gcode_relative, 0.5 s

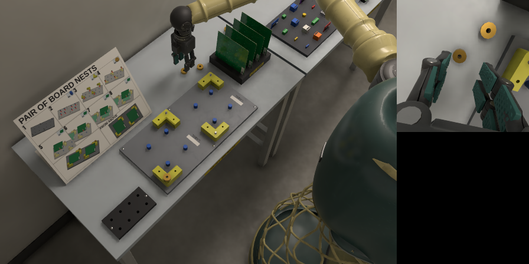R 787 -310 69, 0 0 -100, -95 31 0, 46. Base. Camera 324 639 1317, 20 -46 -86, -92 -39 0

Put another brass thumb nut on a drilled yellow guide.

G91 G1 X2.6 Y-9.3 Z-17.6 A0.2 B0.1 C0.0 S46.0
